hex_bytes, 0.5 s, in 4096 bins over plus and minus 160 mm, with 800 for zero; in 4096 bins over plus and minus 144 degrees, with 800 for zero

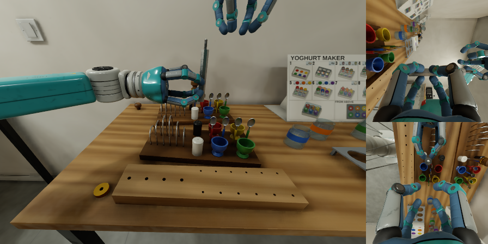R 105 -38 296, 1 100 0, 67 0 74, 37, tips 0 -26 123, 26 0 123, 0 25 124, -26 0 123. L 37 75 295, 100 1 -2, 2 -71 71, 17, tips 0 14 120, 16 0 121, 0 -16 121, -16 0 121. Base. Head 0 30. Camera 286, 0 50 86, 100 0 0

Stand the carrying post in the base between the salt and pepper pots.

9EE6227257FF7FDA04B458008008008008008008008008008008008007F48048167FD7FD7FFFB8800800800800800800800800800800800800800800800800800
